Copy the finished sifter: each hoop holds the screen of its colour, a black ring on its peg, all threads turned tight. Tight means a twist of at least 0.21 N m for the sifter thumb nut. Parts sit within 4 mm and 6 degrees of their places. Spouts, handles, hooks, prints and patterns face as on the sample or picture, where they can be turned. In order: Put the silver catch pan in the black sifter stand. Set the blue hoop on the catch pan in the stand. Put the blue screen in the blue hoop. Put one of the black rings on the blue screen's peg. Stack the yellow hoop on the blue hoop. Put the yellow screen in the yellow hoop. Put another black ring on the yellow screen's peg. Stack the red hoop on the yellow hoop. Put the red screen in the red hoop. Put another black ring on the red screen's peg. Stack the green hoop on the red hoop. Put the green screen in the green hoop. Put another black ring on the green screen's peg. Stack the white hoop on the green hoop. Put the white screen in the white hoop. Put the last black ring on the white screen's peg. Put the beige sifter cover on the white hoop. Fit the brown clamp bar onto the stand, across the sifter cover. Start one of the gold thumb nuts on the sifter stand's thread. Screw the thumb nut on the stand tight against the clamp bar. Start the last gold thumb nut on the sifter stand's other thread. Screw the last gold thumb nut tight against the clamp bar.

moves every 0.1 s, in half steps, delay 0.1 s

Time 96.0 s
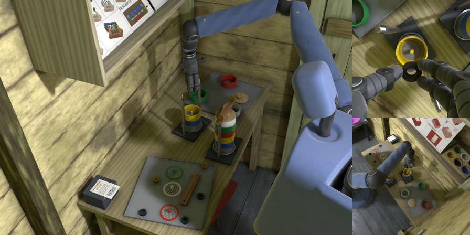C540 R502790646501600499530499405022t500475677i515519678m485520678e608674631

R501596494e495582544
R503588493e494580540
R502572498t500505499
R499554496t500504499i500497499
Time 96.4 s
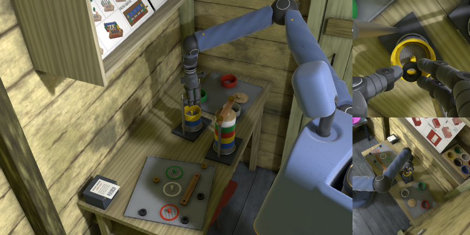C540 R502812646500600500530500405022t500475677i515519678m485520678e606688639

R499538494m500496499
R501522496
R502508498
hold
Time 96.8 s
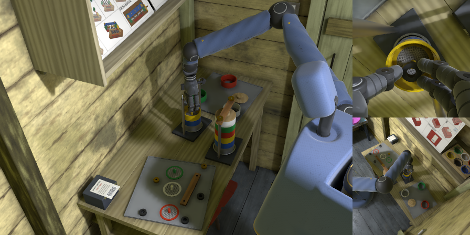C540 R502820646500600500530500405022t500475677i515519678m485520678e604694641

hold
R501502496
R503506495
R503508495
R503510495
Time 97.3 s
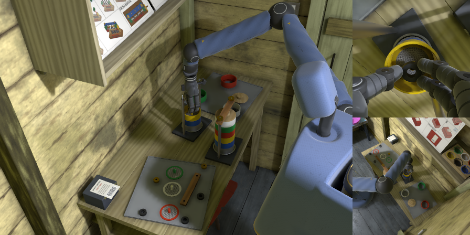C540 R503821646500600500530500405022t500475677i515519678m485520678e605695641

R501512496
R500510498
R500508498
R499506496
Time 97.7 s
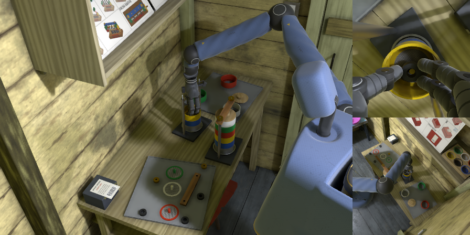C540 R503824645500600500530500405022t500475677i515519678m485520678e604697642

hold
hold
hold
R502498498500498500500t500502499i500499499m500498499
Rt500499500i500499500m500499500
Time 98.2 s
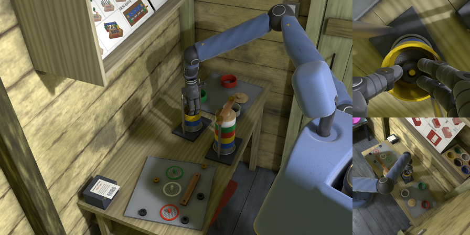C540 R503825645500600500530500405022t500475677i515519678m485520678e604698642

Rt500499500i500502500m500502500
R499494496t500498500i500503500m500503500
R499480496t500497500i500504500m500504500e499492496
R500460498500502500500i500504500m500504500e502480491
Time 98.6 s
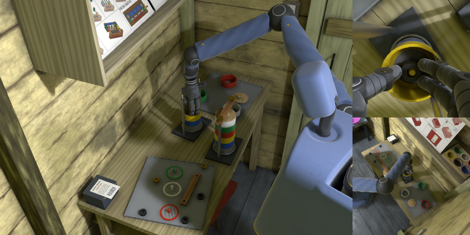C540 R503825645500600500531500405025t500473677i515521678m485522678e604698642

R500434498t500500499i500504500e506470489
R499412496t500499500i500505500m500504500e509462486
R501398496t500491500i500513500m500512500e511454482
R502394498t500482500i500520500m500519500e510452480
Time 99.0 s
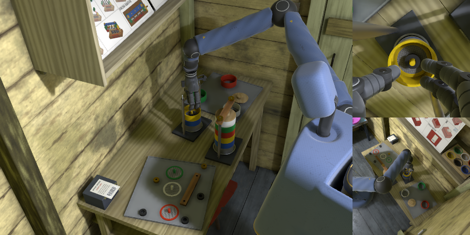C540 R503812645500600500530500405032t500471677i515525678m485526679e607690640

R500390500t500476500i500525500m500525500e507450476
R500392502t500474500i500527500m500527500e505452474
R509400514t500480499i500520499m500520499e510458478
R523414534i500512499e517466484
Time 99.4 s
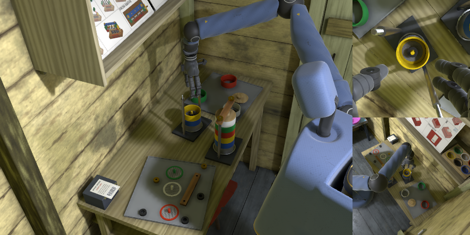C540 R503788646499600500530500404081t500447677i515551679m485551679e610678634

R539442559e525480495
R551470579i500502500
R557492588
R557506588
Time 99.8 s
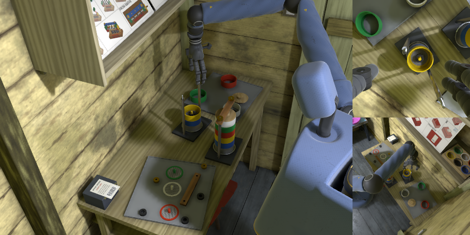C540 R511775658499600499530500404104t500436676i515563678m485562678e617672633

R554518585e522520516
R553528581e517520515
R553536581
R553542579
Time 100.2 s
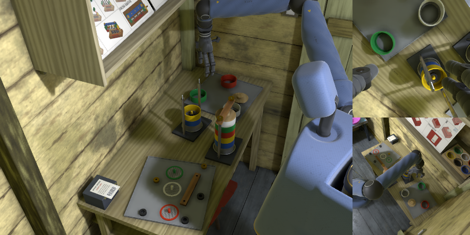C540 R524779678500600499530499405105t500436676i515563678m485563678e624676636

R550550576
R548554576
R547556572
R547558570
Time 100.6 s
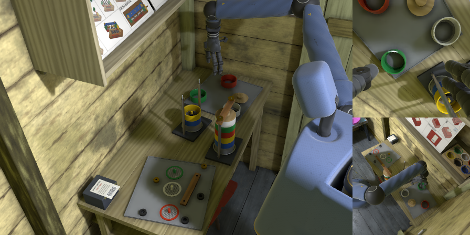C540 R535791697500600499530499405105t500435676i515563678m485563678e628684641

R547562568e502560528
R547560570e500564529
R547560572504500499500
R545560570e492564522
